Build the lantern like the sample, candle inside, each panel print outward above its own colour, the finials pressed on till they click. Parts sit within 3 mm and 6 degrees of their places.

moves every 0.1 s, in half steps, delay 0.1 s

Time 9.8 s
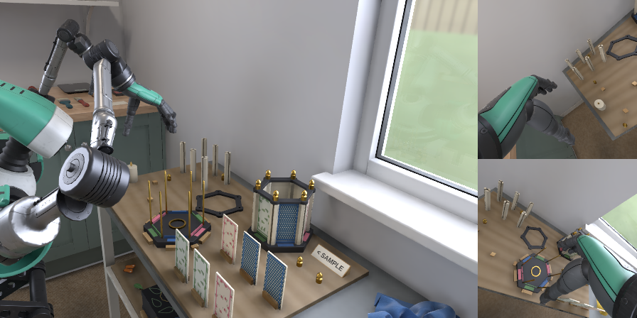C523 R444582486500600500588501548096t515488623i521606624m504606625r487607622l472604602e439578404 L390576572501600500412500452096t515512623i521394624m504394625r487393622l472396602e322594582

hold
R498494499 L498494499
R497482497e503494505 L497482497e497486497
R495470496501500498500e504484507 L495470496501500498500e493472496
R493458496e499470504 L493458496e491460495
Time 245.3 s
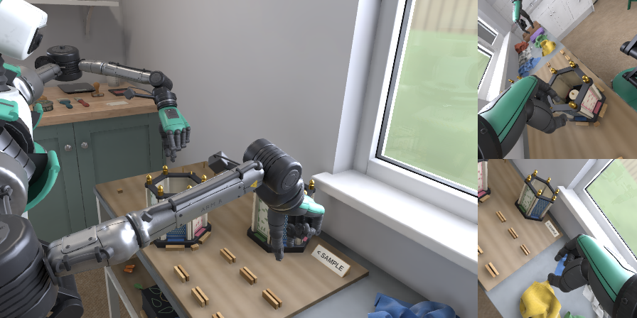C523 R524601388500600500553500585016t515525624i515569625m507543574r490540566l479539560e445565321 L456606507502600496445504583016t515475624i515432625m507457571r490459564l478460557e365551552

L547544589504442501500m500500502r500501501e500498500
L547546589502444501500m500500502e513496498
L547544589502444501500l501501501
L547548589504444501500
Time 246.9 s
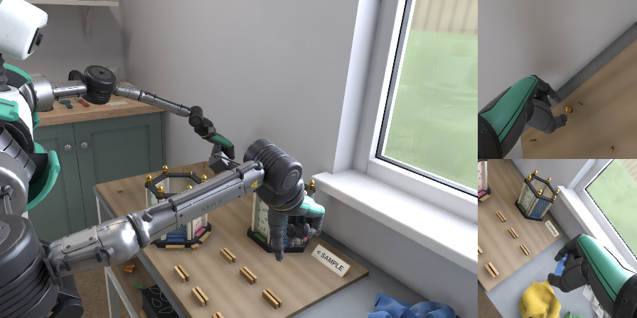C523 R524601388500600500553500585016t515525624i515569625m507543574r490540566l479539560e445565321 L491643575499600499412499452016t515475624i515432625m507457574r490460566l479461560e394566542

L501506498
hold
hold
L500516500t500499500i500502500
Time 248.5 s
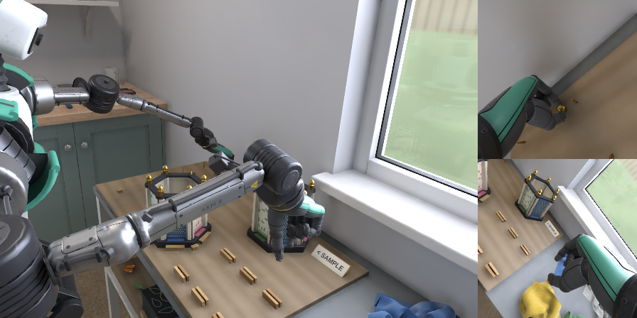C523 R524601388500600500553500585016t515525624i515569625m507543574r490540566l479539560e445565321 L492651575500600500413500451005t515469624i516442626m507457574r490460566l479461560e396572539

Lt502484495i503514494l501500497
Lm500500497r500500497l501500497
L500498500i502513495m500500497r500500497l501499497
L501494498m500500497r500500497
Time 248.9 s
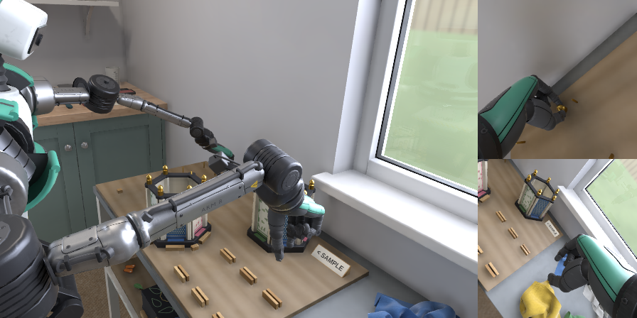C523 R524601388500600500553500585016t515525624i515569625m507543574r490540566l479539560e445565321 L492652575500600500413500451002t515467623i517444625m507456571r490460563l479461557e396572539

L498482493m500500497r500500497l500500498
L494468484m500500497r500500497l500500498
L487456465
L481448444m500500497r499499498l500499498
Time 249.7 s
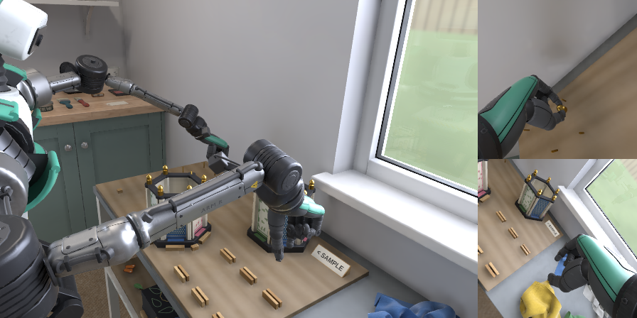C523 R524601388500600500553500585016t515525624i515569625m507543574r490540566l479539560e446565321 L486634555500600500413500451002t515467624i517444625m507456564r490459557l479459552e385556546

L471446406
L471446406r500499499l500499499
L473446407e490464497
L472446409e494460492
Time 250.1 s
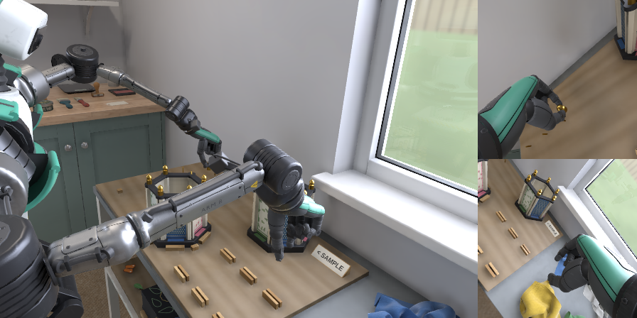C523 R524601388500600500553500585016t515525624i515569625m507543574r490540566l479539560e446565321 L481624538500600500413500451002t515467623i517444625m507455563r490459556l478458551e381550547

L472446409t503486495r500498499
L472448409
L472450409
L474452411
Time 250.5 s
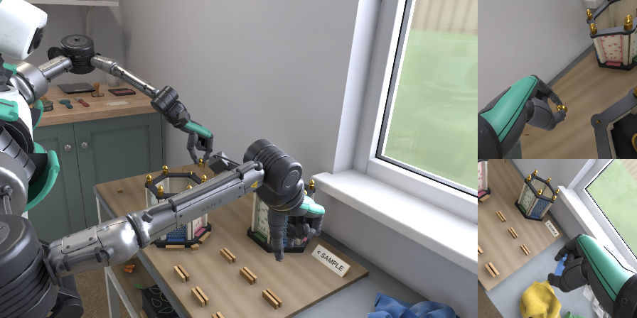C523 R524601388500600500553500585016t515525624i515569625m507543574r490540566l479539560e446565321 L475613519500600500413500451002t516466623i517444625m507455563r490457555l478458551e380543545

L478462425e511468482
L481476443
L489490466
L494498484
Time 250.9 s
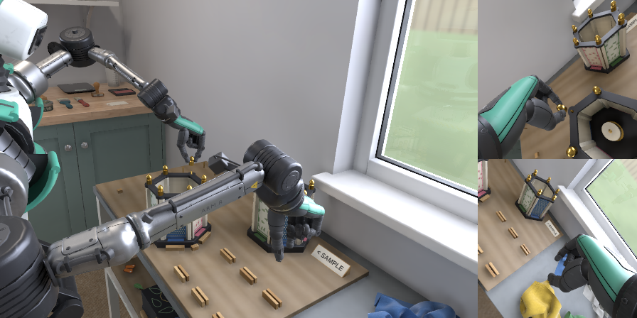C523 R524601388500600500553500585016t515525624i515569625m507543574r490540566l479539560e446565321 L471607504500600500413500452002t516466623i517444625m507455563r490457555l478458551e382537542

L497502495
hold
hold
L502506499503500497500
L502514499507500491500
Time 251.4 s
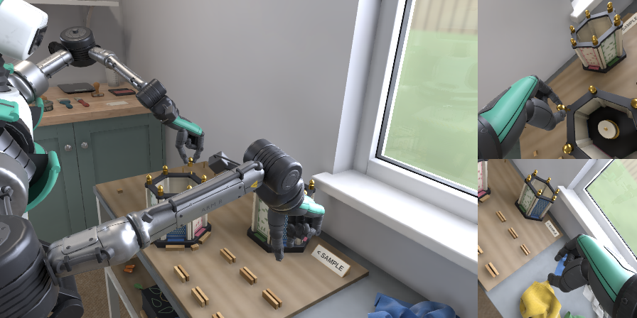C523 R524601388500600500553500585016t515525624i515569625m507543574r490540566l479539560e446565321 L470607503500600500412500452002t516466623i517443625m507455563r490457555l478458551e383537542

L501520498507500491500
L501520498507500491500
L499518498
L498512499
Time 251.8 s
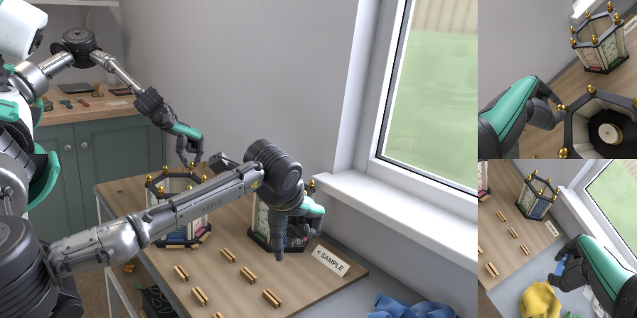C523 R524601388500600500553500585016t515525624i515569625m507543574r490540566l479539560e446565321 L471611503506600505413507452002t516466623i517443625m507455563r490457555l478458551e385539541

L500506500
hold
hold
hold
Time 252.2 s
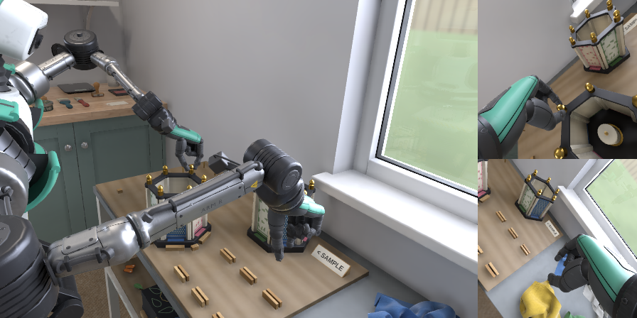C523 R524601388500600500553500585016t515525624i515569625m507543574r490540566l479539560e446565321 L471612503506600505413508452002t516466623i517443625m507455563r490457555l478458551e385539541

L500502500t503478492i503521491r499500501
L500506500t504470487i505529485
L498510499t505470487
L498512499i504530484
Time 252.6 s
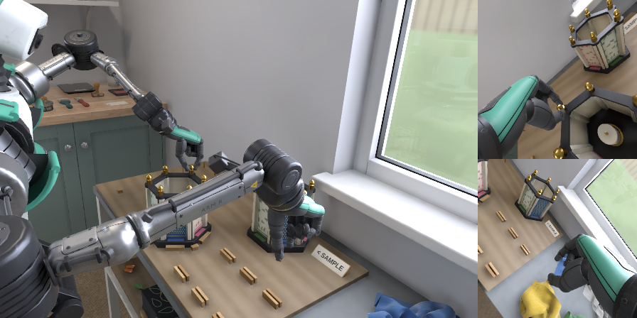C523 R524601388500600500553500585016t515525624i515569625m507543574r490540566l479539560e446565321 L471613503506600505413508452001t515465623i518444625m507455563r490457556l478458551e385539542

L498518501498500499500t507470486
L498524501r500500499
L498528501
L499530502499500504500t504471487
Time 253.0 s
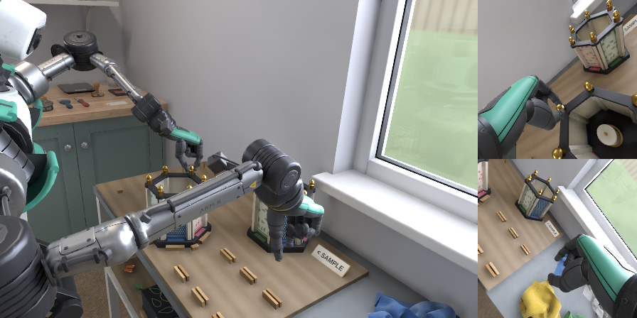C523 R524601388500600500553500585016t515525624i515569625m507543574r490540566l479539560e446565321 L471613503508600505413509452000t515464623i516444625m507455563r490457556l478458551e385540542

hold
hold
Lt504478491i505524489
L499524504t501492498i501508497
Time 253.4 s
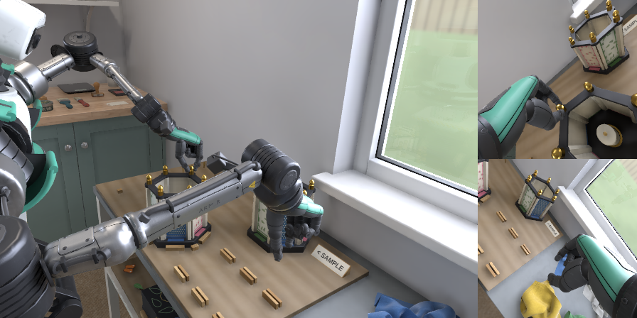C523 R524601388500600500553500585016t515525624i515569625m507543574r490540566l479539560e446565321 L471614503508600504413509452000t514465623i516444625m507455563r490457556l478458551e385540542

L499520504t500501500i500499500
L498514501t500501500i500499500
L498502501t501501500i500499500e499490498
L499482502t501502500i500499500
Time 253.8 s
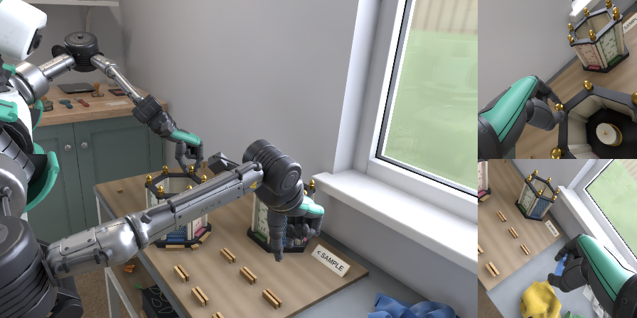C523 R524602388500600500553500585016t515525624i515569625m507543574r490540566l479539560e446565321 L471615503506600504413507452004t514467623i516441625m507455563r490457556l478458551e385541542

L496468507500502500500t501505500i500495500m500500502r500501501l500501501
R498500499 L487462517500504500500t500508500i499491499m500501505r500501502l501503503
L475464535500506500500t500506501i499493500m500501504r500502506l501503504
L464472554499510502500m500501507r500501504l501502505
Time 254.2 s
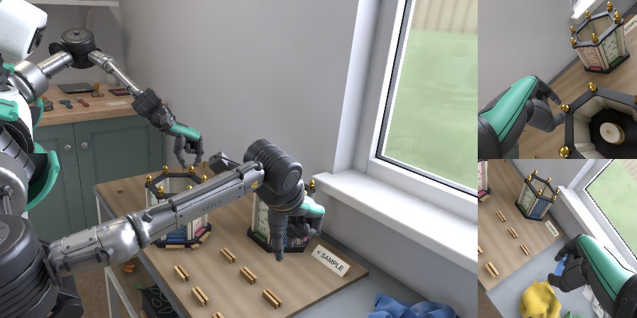C523 R524601388500600500553500585016t515525624i515569625m507543574r490540566l479539560e446565321 L470610504506600504412507453011t514472623i516436625m507456565r490458557l478459552e381538543

L452480574499514502500t501500501r500501507
L445488584498516501500m499500505r500501505e389528532
L442492587498516501500l500500502e387534524
L442494587499516504500m500500502r500500502e391552518
